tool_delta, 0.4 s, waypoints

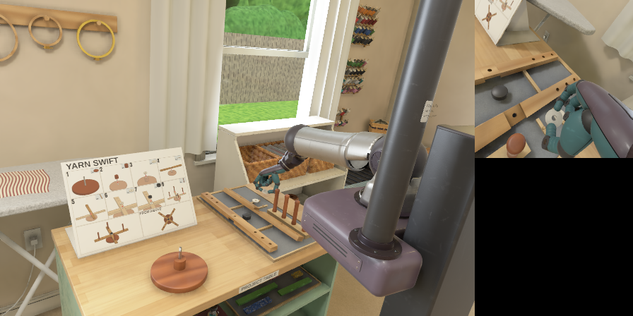R 173 622 1285, -10 96 -25, -93 0 37, 12, tips 17 27 107, 18 64 107, 6 44 66, -9 40 59, -21 40 53. Camera 1479, 3 35 94, 100 -9 0

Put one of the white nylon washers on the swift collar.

R576511436498501510488t499503498i501496499m500501499r499501499l500501499
